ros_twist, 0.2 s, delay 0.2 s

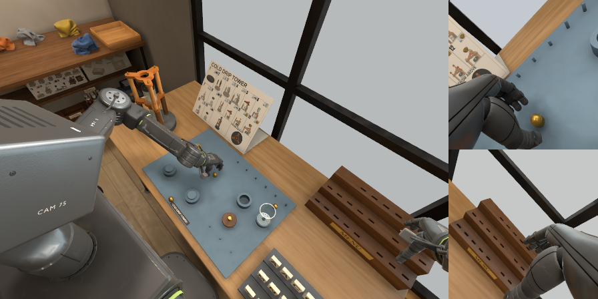R 519 -443 335, 0 0 -100, 100 0 0, 81, tips 13 -10 103, 18 89 104, 3 90 105, -11 90 102, -24 88 86. L 492 129 55, -1 0 -100, -98 19 1, 42, tips 13 -12 105, 18 -67 106, 3 -66 105, -11 -67 102, -23 -68 92. Base. Camera 141 -205 820, 48 39 -78, 66 -75 3

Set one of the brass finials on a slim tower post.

right_twist: {linear: {x: 0.000, y: 0.000, z: 0.000}, angular: {x: 0.00, y: 0.00, z: 0.00}}
right_gripper: {position: 0.081}
right_thumb: {thumb_x: 0.000, thumb_y: 0.000, thumb_z: 0.000}
right_index: {index_x: 0.000, index_y: 0.000, index_z: 0.000}
right_middle: {middle_x: 0.000, middle_y: 0.000, middle_z: 0.000}
right_ring: {ring_x: 0.000, ring_y: 0.000, ring_z: 0.000}
right_little: {little_x: 0.000, little_y: 0.000, little_z: 0.000}
left_twist: {linear: {x: 0.000, y: 0.000, z: 0.000}, angular: {x: 0.00, y: 0.00, z: 0.00}}
left_gripper: {position: 0.045}
left_thumb: {thumb_x: 0.001, thumb_y: 0.015, thumb_z: 0.000}
left_index: {index_x: 0.000, index_y: -0.013, index_z: 0.000}
left_middle: {middle_x: 0.005, middle_y: -0.010, middle_z: 0.000}
left_ring: {ring_x: 0.000, ring_y: 0.006, ring_z: -0.001}
left_little: {little_x: 0.000, little_y: 0.000, little_z: 0.000}
cmd_vel: {linear: {x: 0.000, y: 0.000}, angular: {z: 0.00}}
